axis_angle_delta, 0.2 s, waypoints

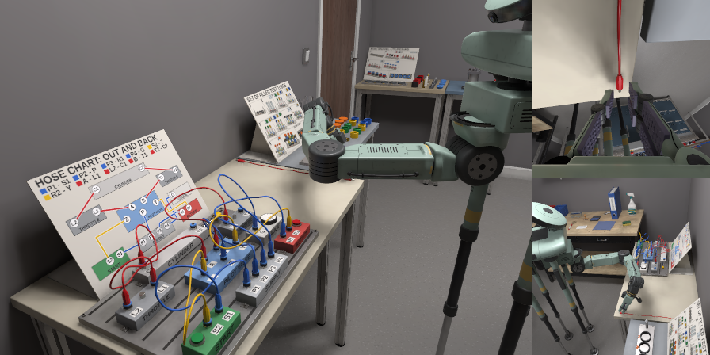R 453 -388 47, -46 6 -88, -45 -88 17, 24. Base. Camera 743 890 579, 0 -92 -40, -100 1 -3

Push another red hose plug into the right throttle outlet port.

position: 0.0 -0.1 -1.1; rotation: 0.00 0.00 1.00 0.5
